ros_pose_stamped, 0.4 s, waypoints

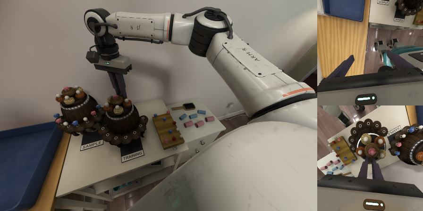R 552 -120 289, 1 1 -100, 78 62 1, 14. L 208 309 511, 0 0 -100, 0 -100 0, 128. Base. Head -34 45. Camera 138 -45 599, 59 -39 -71, -56 -83 0
right_pose: {position: {x: 0.5521, y: -0.1204, z: 0.2893}, orientation: {x: 0.434, y: 0.901, z: 0.005, w: 0.002}}
right_gripper: {position: 0.0144}
left_pose: {position: {x: 0.2078, y: 0.3091, z: 0.5112}, orientation: {x: 1.000, y: -0.001, z: 0.000, w: 0.001}}
left_gripper: {position: 0.1280}
base: {forward: 0.0000, left: 0.0000, turn_left: 0.000}
head: {pan: -0.593, tilt: 0.787}

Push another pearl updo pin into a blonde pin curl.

right_pose: {position: {x: 0.5516, y: -0.1212, z: 0.2903}, orientation: {x: 0.434, y: 0.901, z: 0.003, w: 0.000}}
right_gripper: {position: 0.0304}
left_pose: {position: {x: 0.2076, y: 0.3090, z: 0.5115}, orientation: {x: 1.000, y: -0.001, z: 0.000, w: 0.000}}
